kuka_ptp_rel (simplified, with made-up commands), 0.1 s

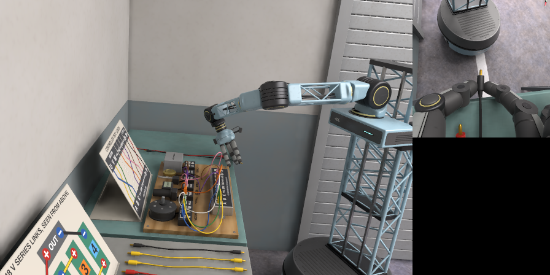R joints 1 90 -65 83 -111 -93 36, 547 -343 825, -36 42 -83, 49 85 22, 7, tips 0 -18 175, 30 121 160, 0 13 177, -30 120 161. Torso joints 630. Base. Camera 1511 1387 1612, -39 -86 -32, -92 38 8

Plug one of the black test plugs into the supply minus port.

PTP_REL {A1 -1.58, A2 -0.41, A3 0.12, A4 3.52, A5 2.20, A6 3.35, A7 -2.02}
GRIP(0.0)
SET_index({index_x 0.0, index_y -3.2, index_z 2.4})
SET_ring({ring_x 0.0, ring_y -2.4, ring_z 1.8})
